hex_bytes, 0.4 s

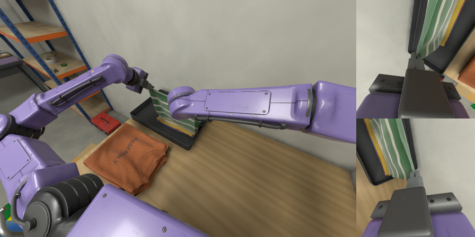R 51 337 397, 18 62 76, 35 -76 54, 2. L -141 342 519, 37 73 58, -39 68 -62, 2. Base. Head 22 48. Camera 1445, 0 74 67, 100 0 0

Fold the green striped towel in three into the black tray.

80F7B57EF88B7FD828FF28008457FA79B8017F6FF9800800800800800
